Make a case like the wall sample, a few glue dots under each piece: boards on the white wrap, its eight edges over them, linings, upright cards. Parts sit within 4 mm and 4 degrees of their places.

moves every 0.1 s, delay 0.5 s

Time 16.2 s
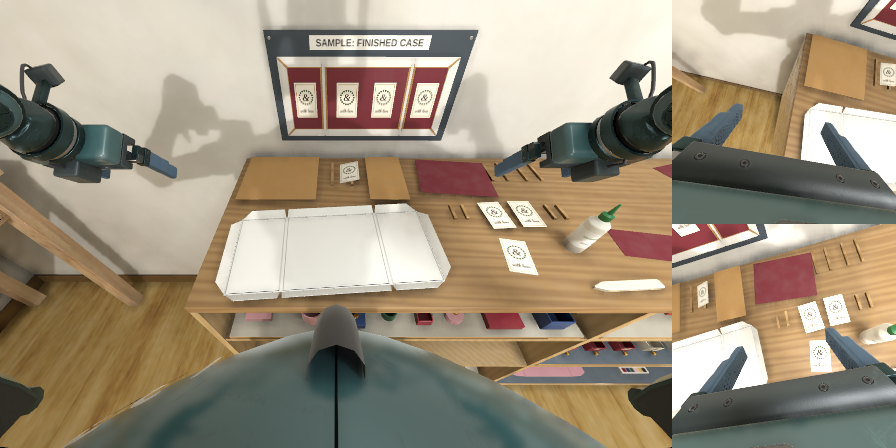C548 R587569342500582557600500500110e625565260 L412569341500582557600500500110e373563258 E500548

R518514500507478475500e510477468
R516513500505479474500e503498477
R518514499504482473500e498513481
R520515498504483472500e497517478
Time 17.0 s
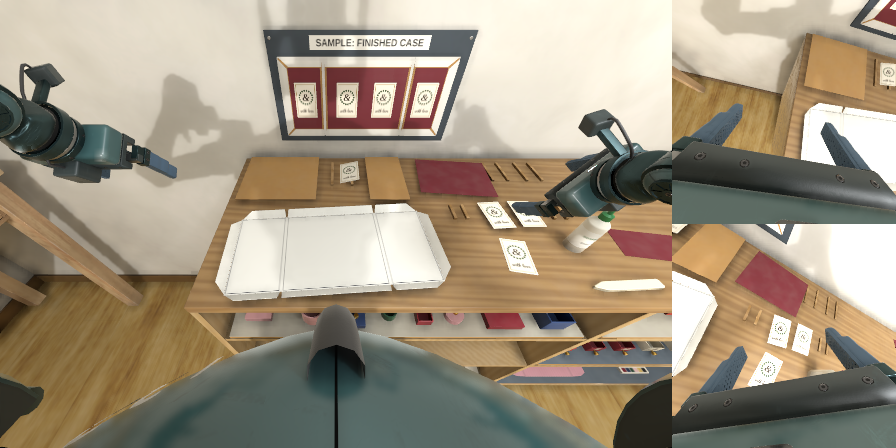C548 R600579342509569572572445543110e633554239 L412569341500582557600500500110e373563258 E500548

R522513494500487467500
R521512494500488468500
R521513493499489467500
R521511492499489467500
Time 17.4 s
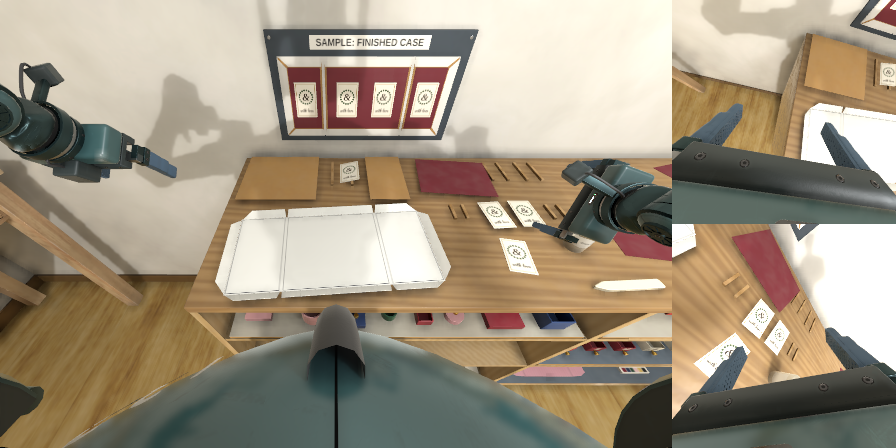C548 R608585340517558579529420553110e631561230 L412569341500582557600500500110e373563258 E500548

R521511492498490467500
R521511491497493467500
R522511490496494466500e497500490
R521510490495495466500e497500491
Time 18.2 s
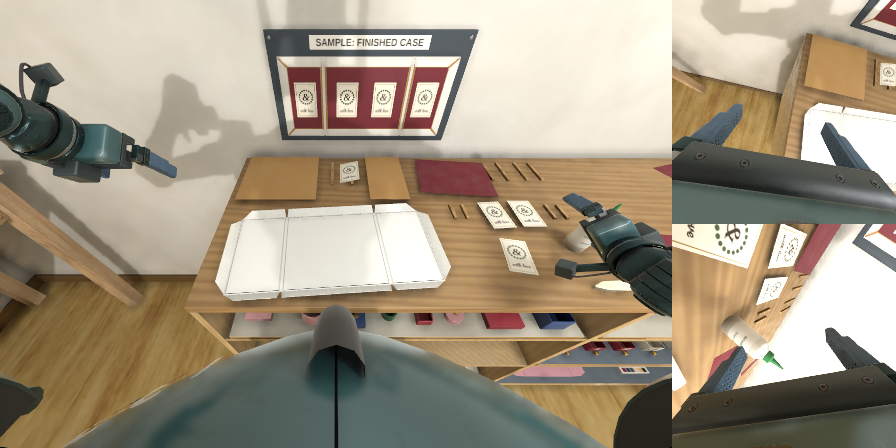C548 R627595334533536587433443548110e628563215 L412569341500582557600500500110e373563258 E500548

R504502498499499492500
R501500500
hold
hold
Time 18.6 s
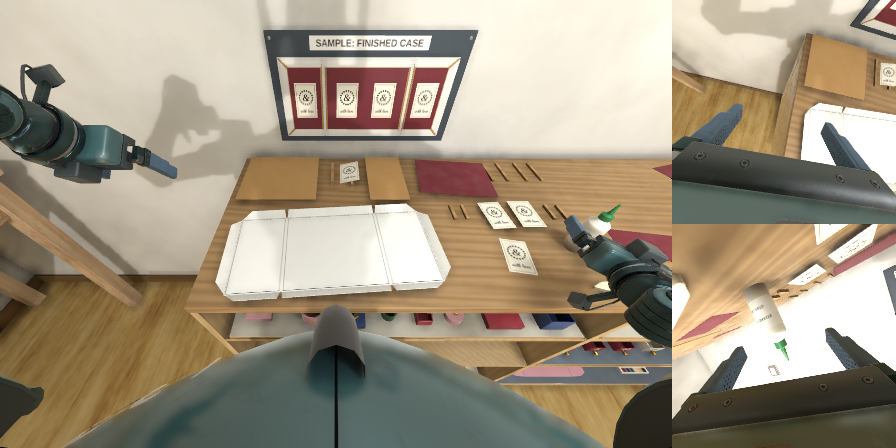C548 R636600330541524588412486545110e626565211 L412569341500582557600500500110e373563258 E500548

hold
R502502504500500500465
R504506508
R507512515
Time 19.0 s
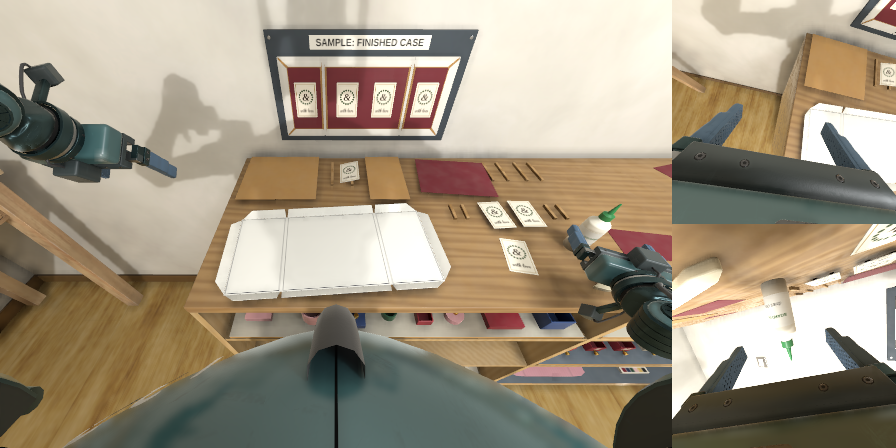C548 R638601329542519589409500542110e625566210 L412569341500582557600500500110e373563258 E500548

R510516520
R511516522
R510514522
R510510520
R509507518
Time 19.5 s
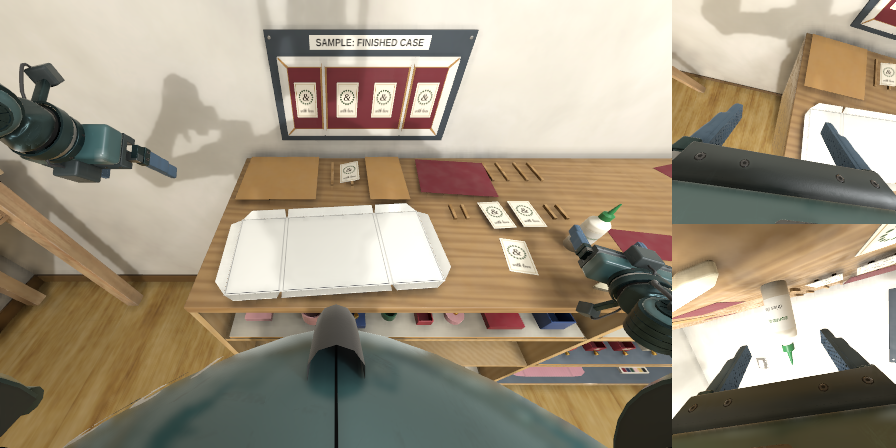C548 R640604332542519589409500542088e626567214 L412569341500582557600500500110e373563258 E500548

R507505514
R505504511
R503503506
hold
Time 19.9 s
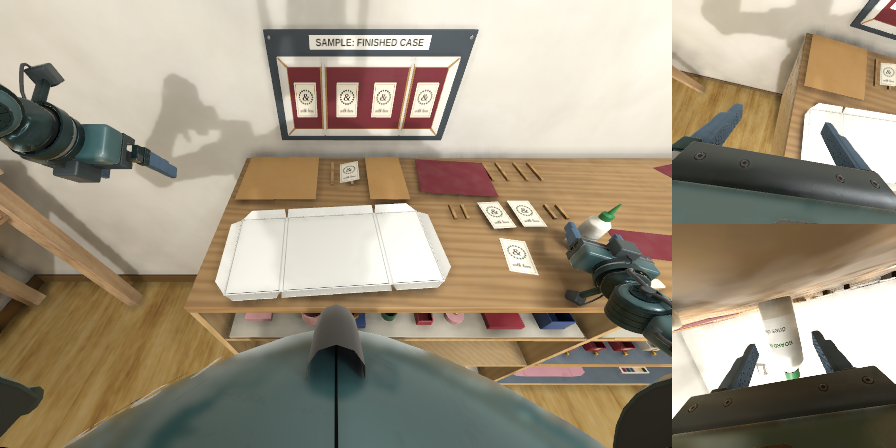C548 R644610342542519589409500542075e626573223 L412569341500582557600500500110e373563258 E500548

hold
R500499500500500500460
R500499500500500500460
R500500500500500500460
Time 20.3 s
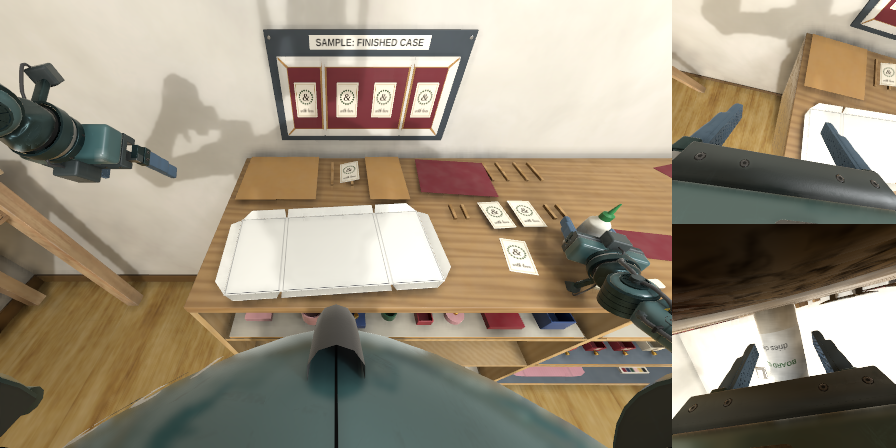C548 R647611347542519589409500542075e625575228 L412569341500582557600500500110e373563258 E500548

R500500500500500500460
R500500500500500500460
R500500500500500500460
R500500500500500500490
R500500500501500500490
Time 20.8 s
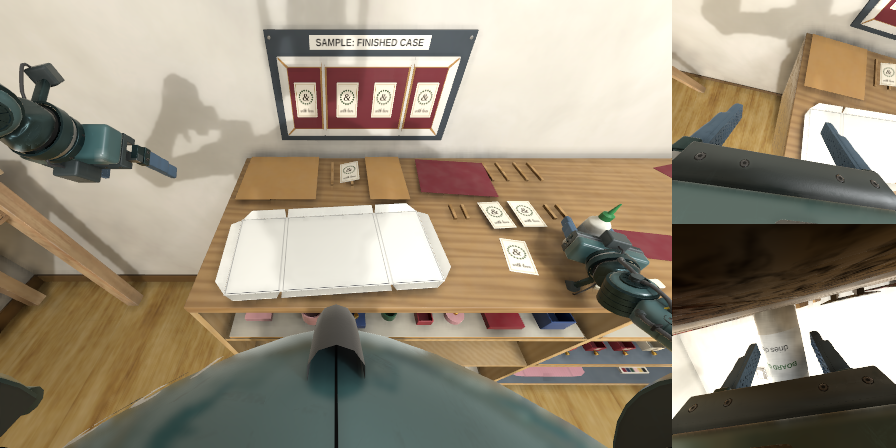C548 R647611347541519589409500542066e625575228 L412569341500582557600500500110e373563258 E500548

R500500500501500500490
hold
hold
hold
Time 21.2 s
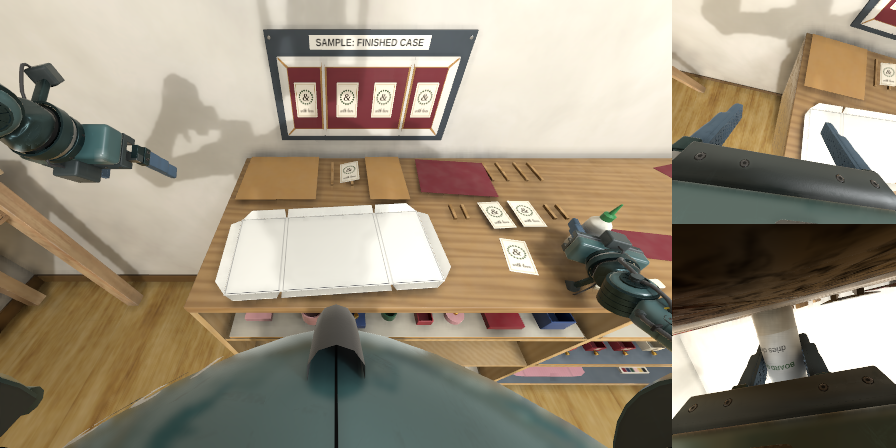C548 R647611347541519589409500542040e625575228 L412569341500582557600500500110e373563258 E500548

hold
R500493500
R500483500
R499468500
R496458501500500502500
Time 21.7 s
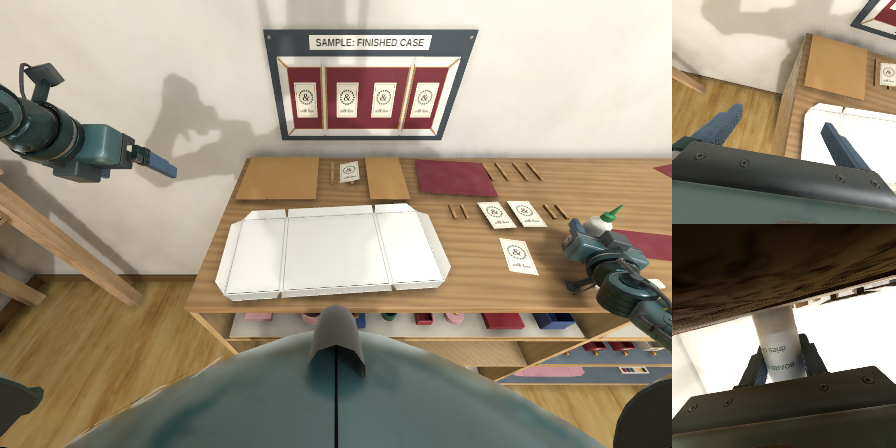C548 R647611347542519589409500542040e625576228 L412569341500582557600500500110e373563258 E500548

R484461505501499509500
R471472509503497518500
R462485512505496527500
R456494514507495532500
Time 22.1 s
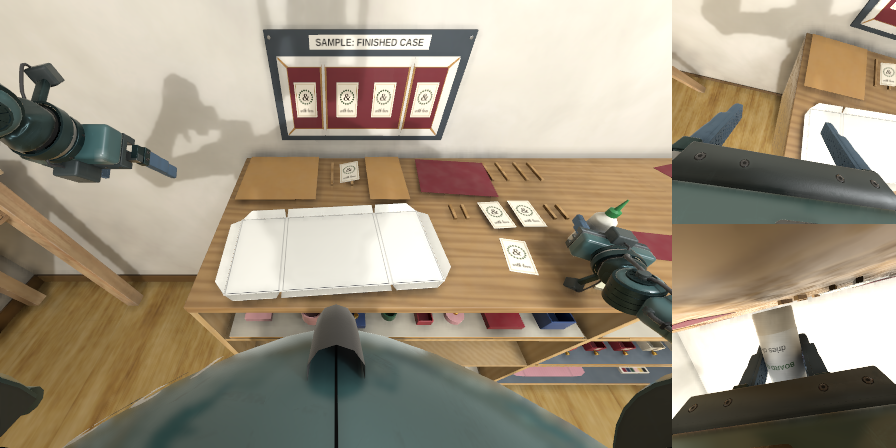C548 R647607347541519589409500542040e626573227 L412569341500582557600500500110e373563258 E500548

R452498514507494534500
R450499514507494535500
R449499513504496535500
R449500511500496536500
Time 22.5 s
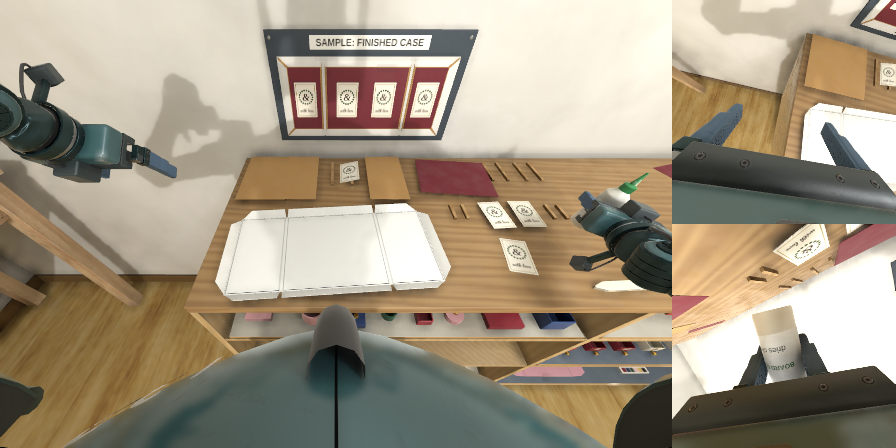C548 R638592349535523591410481540040e632558229 L412569341500582557600500500110e373563258 E500548

R448501510497496536500
R449501508496497535500
R449500506496497535500e490520514
R450500505495497535500e488522513
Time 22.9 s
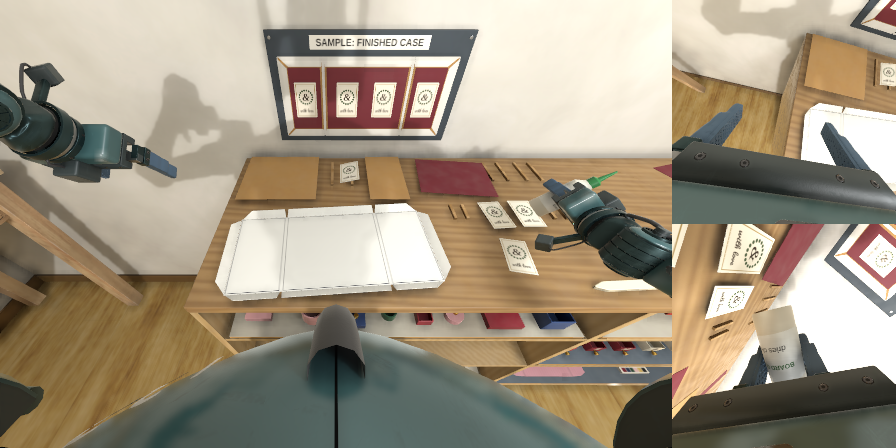C548 R617592355515528595430435530040e631563232 L412569341500582557600500500110e373563258 E500548

R450500504492498534500
R450501502488499533500
R449502500485499533500
R450503499485500532500
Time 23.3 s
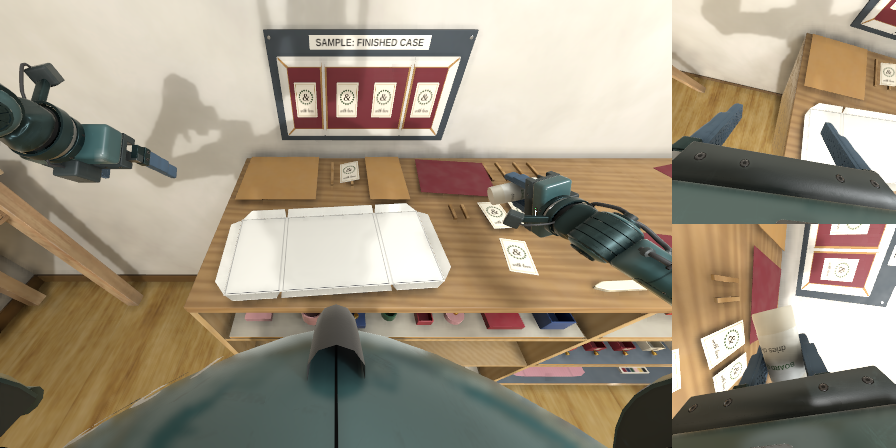C548 R592592360492534594478408532040e627572240 L412569341500582557600500500110e373563258 E500548

R451505498484500531500
R452509497482501531500
R453513496480502529500e471526515
R453516495478502527500
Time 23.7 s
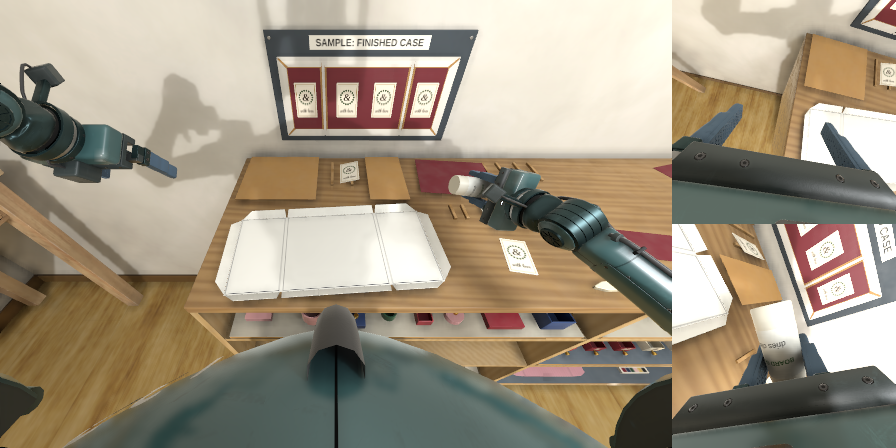C548 R572593361474539588520413545040e623578246 L412569341500582557600500500110e373563258 E500548

R455518494477502526500
R459518494479502524500
R470513495484502517500
R481508497490501511500
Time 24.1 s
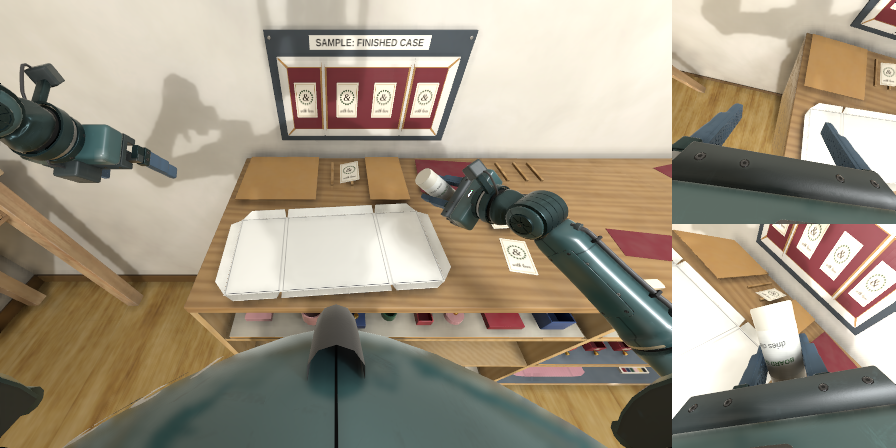C548 R551596360456544578555445563040e613588254 L412569341500582557600500500110e373563258 E500548

R491504498495500505500
R498501499499500502500
hold
hold
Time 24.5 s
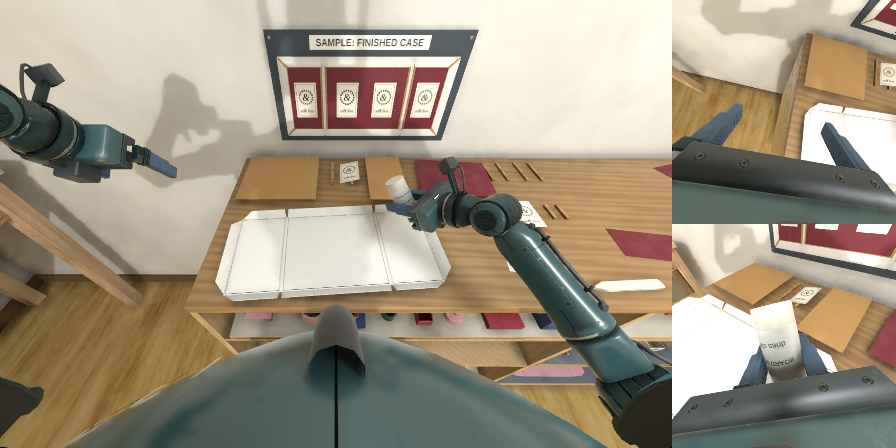C548 R532603357441548565570491571040e601597259 L412569341500582557600500500110e373563258 E500548

R500500500
hold
hold
R501505497
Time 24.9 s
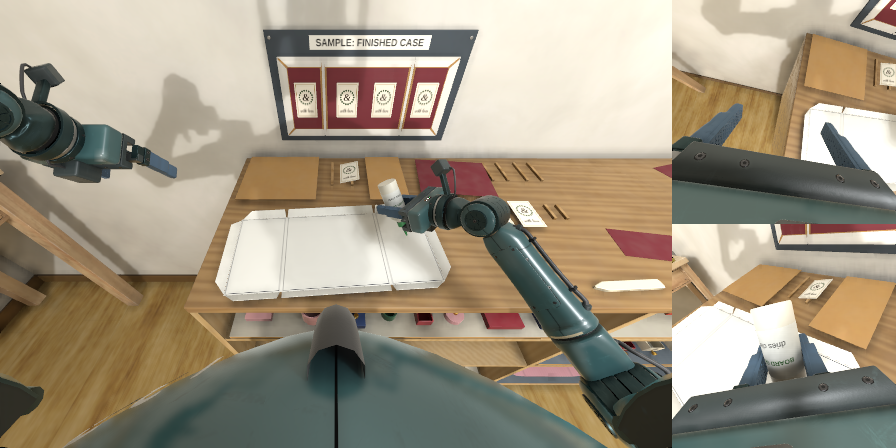C548 R528604357438548562571500571040e597600260 L412569341500582557600500500110e373563258 E500548

R502510494
R502513496500500499500
R501513499
R500509500
hold
R500493500
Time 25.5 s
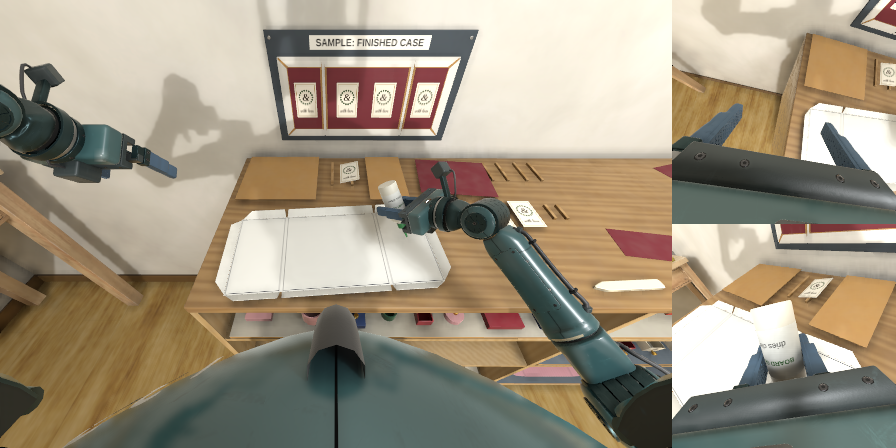C548 R529607355438548562571500571040e597600258 L412569341500582557600500500110e373563258 E500548

R499488503
R499489517
R498496532
R498499540
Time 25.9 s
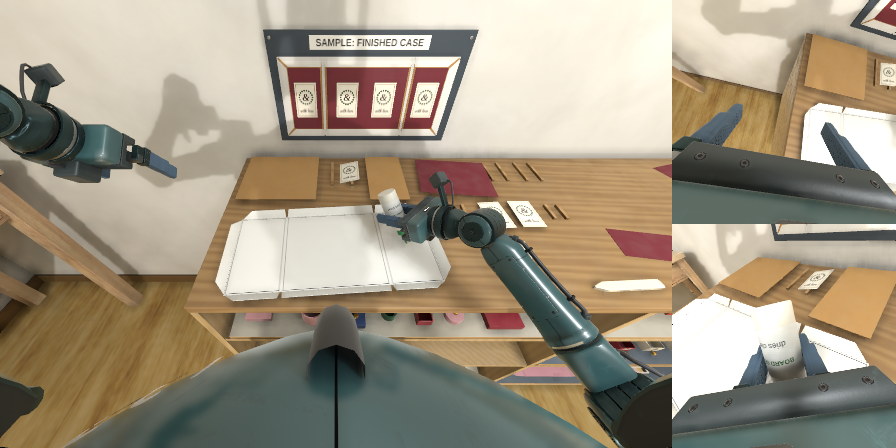C548 R529610355438549562571500571040e597601257 L412569341500582557600500500110e373563258 E500548

R498501537
R499506523
R500511508500501500500
R501509500
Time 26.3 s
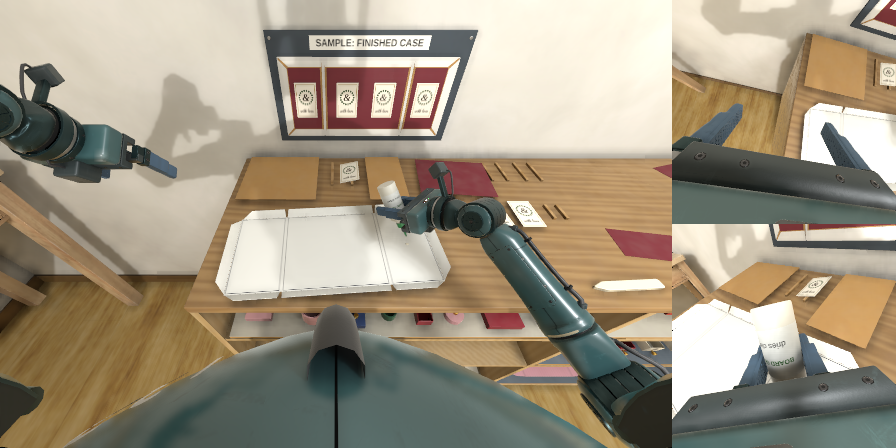C548 R529607360438549562571499571040e597600261 L412569341500582557600500500110e373563258 E500548

R500502499
R500493500
R497487499
R483490498
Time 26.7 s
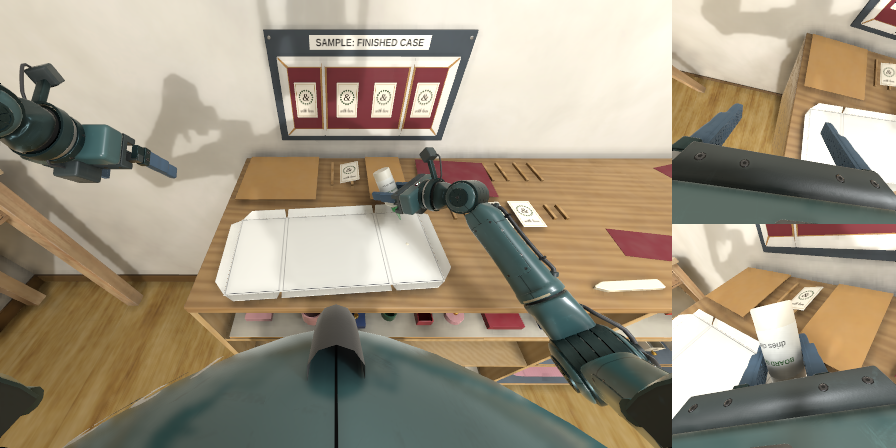C548 R528610373438549562571500571040e591597271 L412569341500582557600500500110e373563258 E500548

R467497496e479507505
R459500495e473509505
R458500495e473508505
R459500495
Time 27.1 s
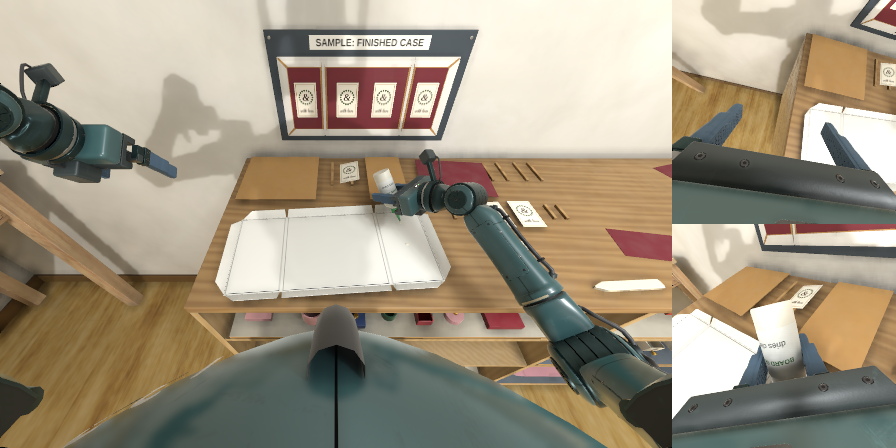C548 R528609373439549562571500570040e591598271 L412569341500582557600500500110e373563258 E500548

R462501495
R476507497
R492512499
R500510500
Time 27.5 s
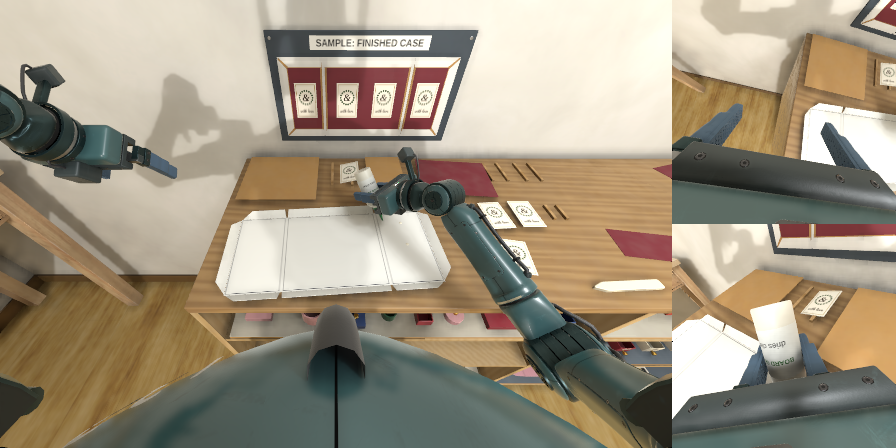C548 R511607371439549562571500570040e581601274 L412570341500582557600500500110e373563258 E500548

R501502500
R500494500
R497488500
R478490499
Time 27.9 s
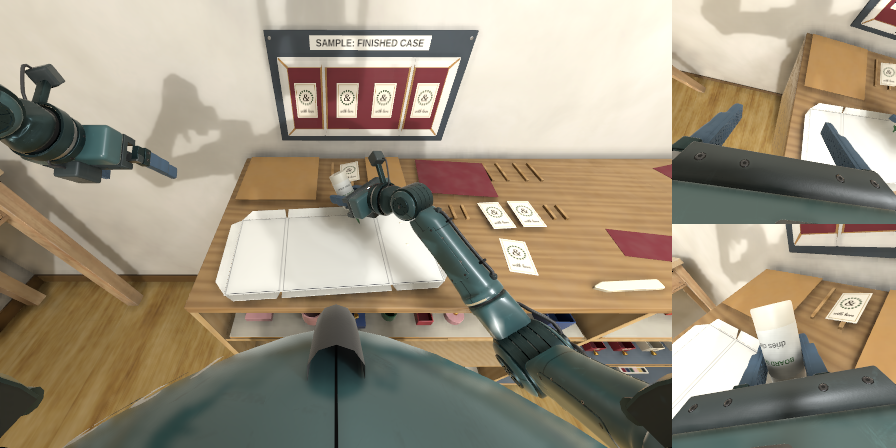C548 R501609369439549562571499570040e574602275 L412570341500582557600500500110e374563258 E500548

R457496497
R446500496
R446500496
R447500496
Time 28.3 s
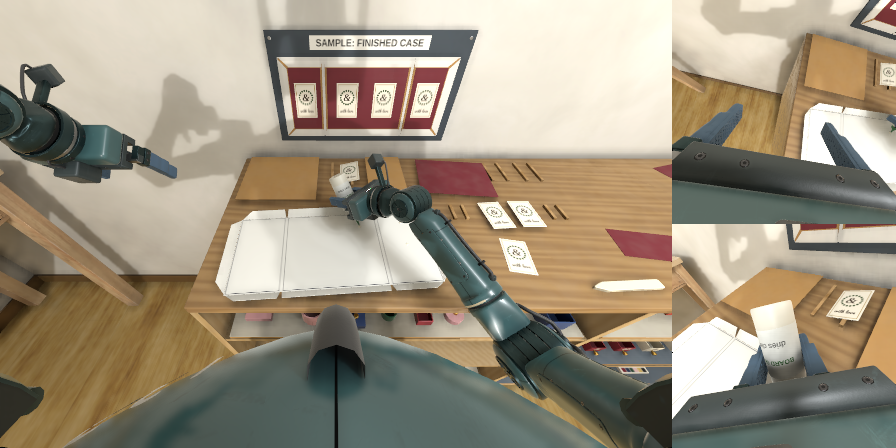C548 R501609369439549562571500570040e574602275 L412569341500582557600500500110e373563258 E500548

R451501496
R469506498
R490511499
R501509500
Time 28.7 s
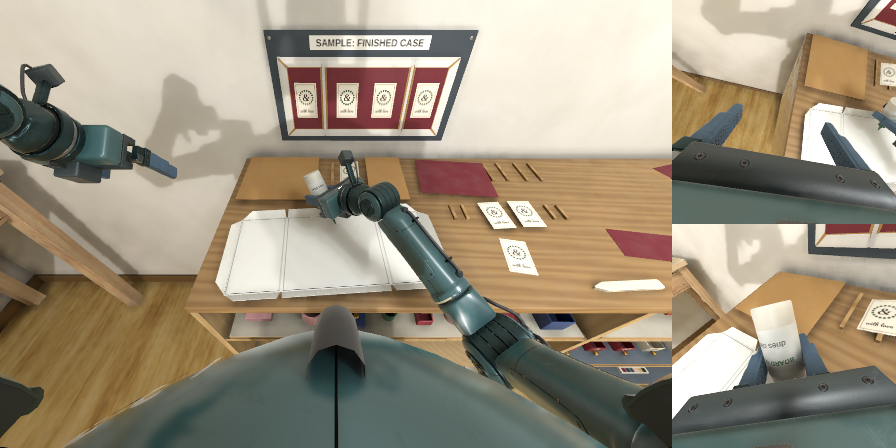C548 R483607368439549562571500570040e563602277 L412569341500582557600500500110e373563258 E500548

R502502500
R501495500500499500500
R498489500
R483490500
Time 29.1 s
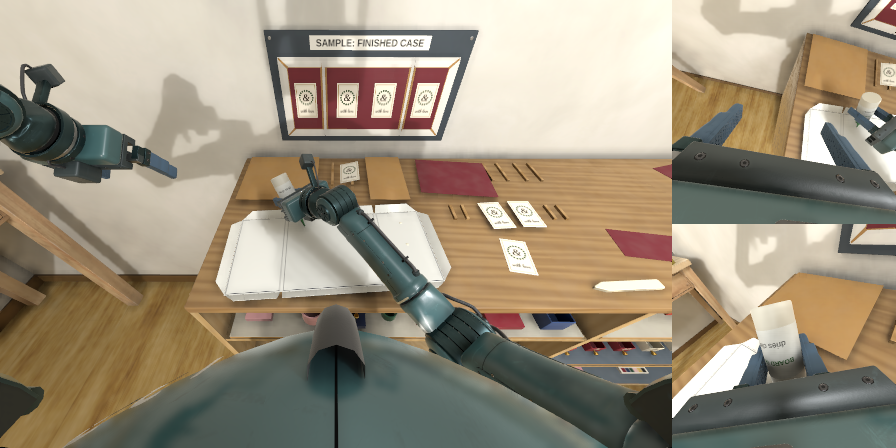C548 R466609367439549563571499570040e548601279 L412570341500582557600500500110e374563258 E500548

R467495499
R458499498
R457500499e470486507
R458500499499500500500e476482512
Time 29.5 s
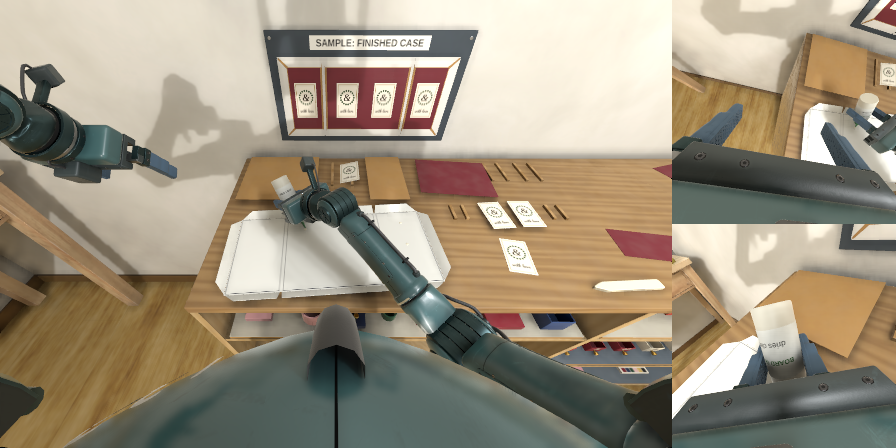C548 R466608367438549562571500571040e548601279 L412569341500582557600500500110e373563258 E500548

R462500499e482479515
R477506499e492485512
R493512500e502494507
R501510500e505499504
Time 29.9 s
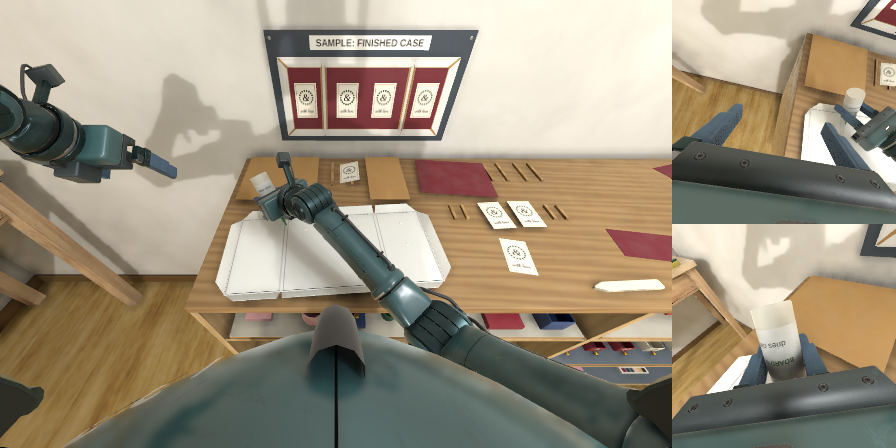C548 R450607367438549562571500571040e536596281 L412569341500582557600500500110e373563258 E500548

R501502500e503499502
R501494500
R501489497
R501490483
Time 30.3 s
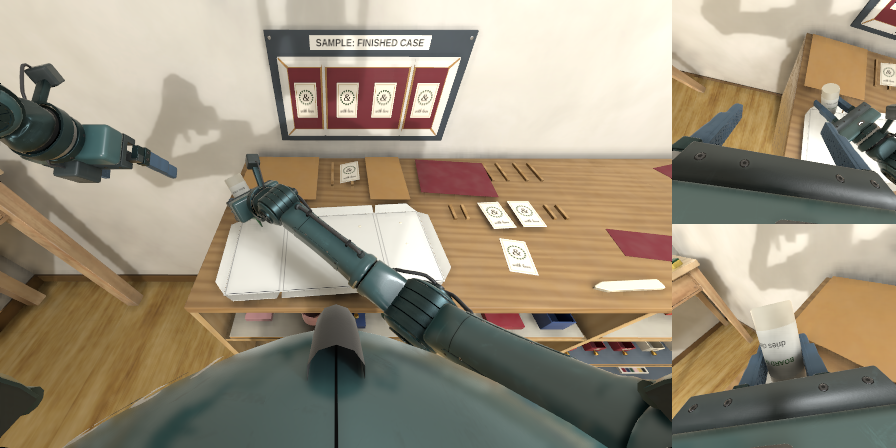C548 R439609366439549562571500571040e531590286 L412569341500582557600500500110e374563258 E500548

R502496467
R502500461
R502502462
R501508476
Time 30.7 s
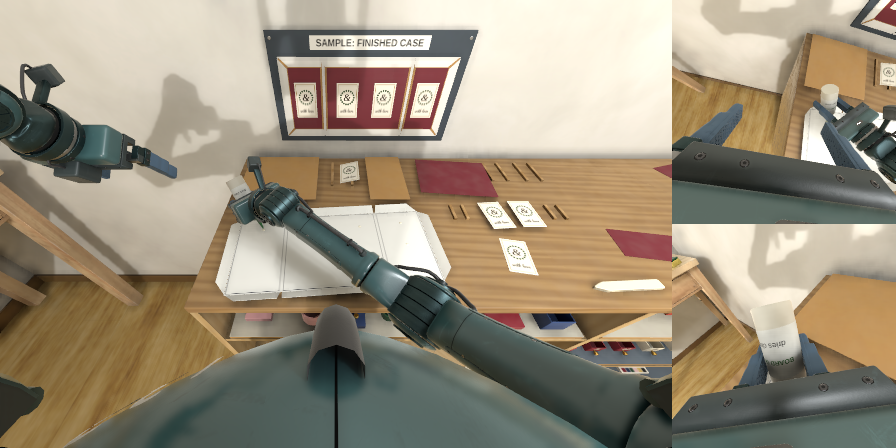C548 R439608366438549562571500571040e532590287 L412569341500582557600500500110e373563258 E500548

R500512492
R499509500
R500502501
R500495500
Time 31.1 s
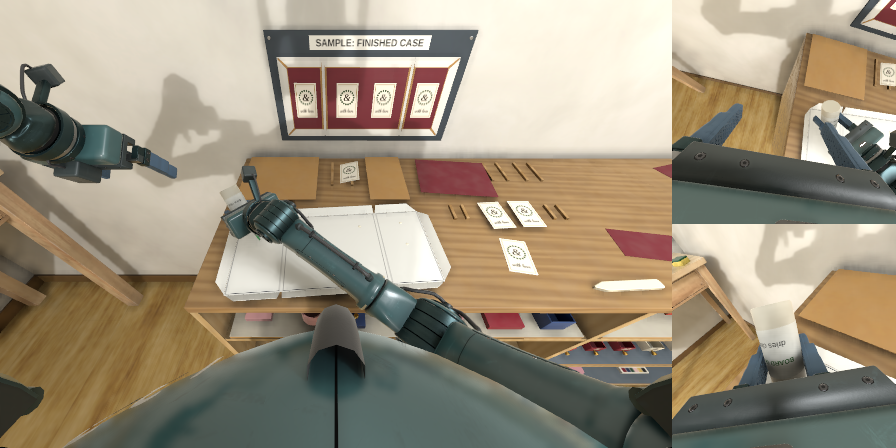C548 R440607353438549562571500571040e535596281 L412569341500582557600500500110e373563258 E500548

R500489500
R500490500
R500495500
hold
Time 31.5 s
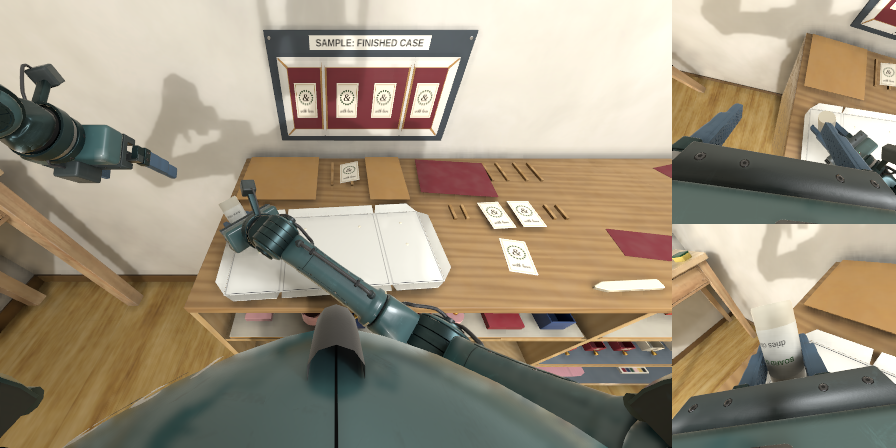C548 R440610349438549562571500571040e536600276 L412569341500582557600500500110e373563258 E500548

hold
R501500484
R501500467e507513484
R502500460e513512488
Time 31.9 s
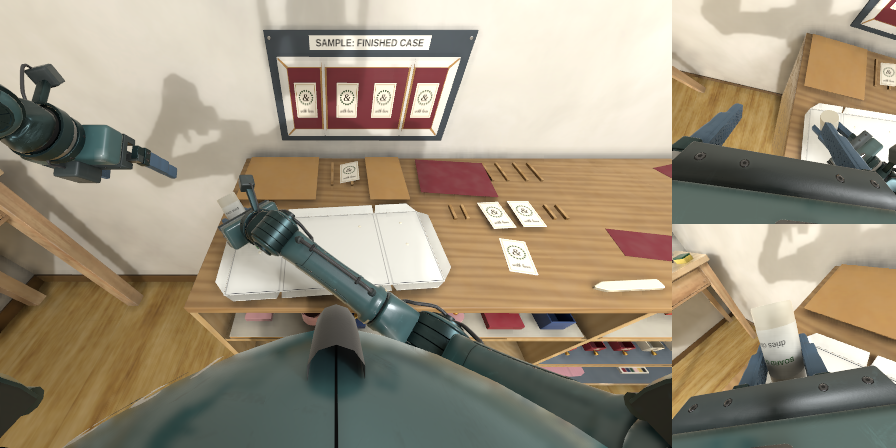C548 R440607349438549562571500571040e536599277 L412569341500582557600500500110e373563258 E500548

R502502464e513509490
R501509478e508506491
R500513492
R500509499
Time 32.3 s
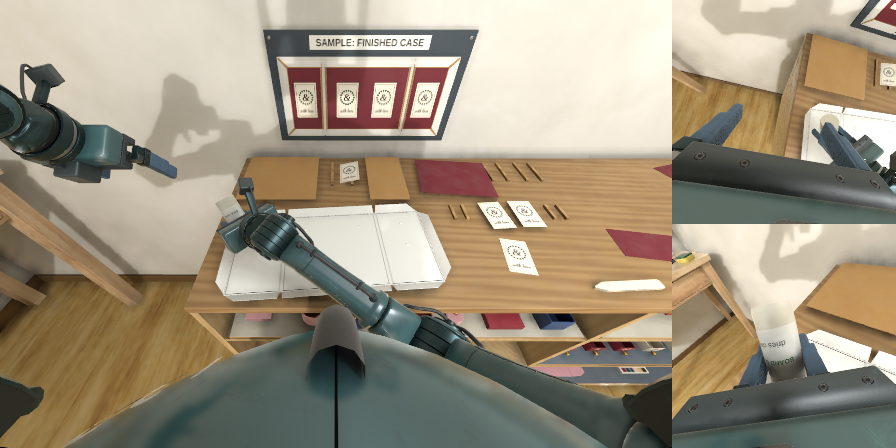C548 R441607344438549562571500571040e537600275 L412569341500582557600500500110e373563258 E500548

R500502500
R500496500
R503491500
R517490502
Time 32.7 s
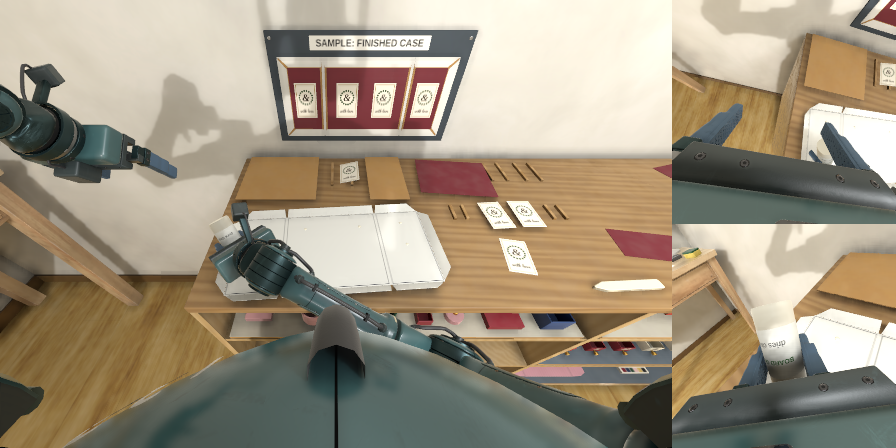C548 R441610332438549562571500570040e541605270 L412569341500582557600500500110e373563258 E500548

R533496504e525507497
R540499505e532508495
R541499505
R541499505
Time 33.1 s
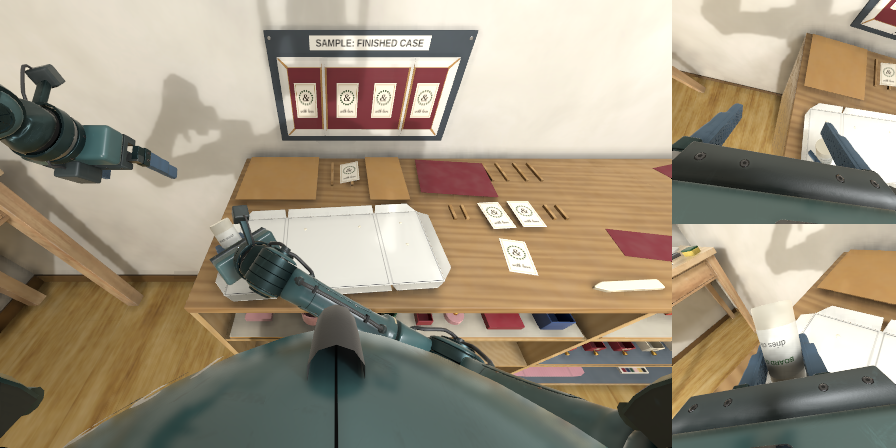C548 R442608332438549562571500571040e541605270 L412570341500582557600500500110e373563258 E500548

R538501505
R523507503
R508512501
R500509500
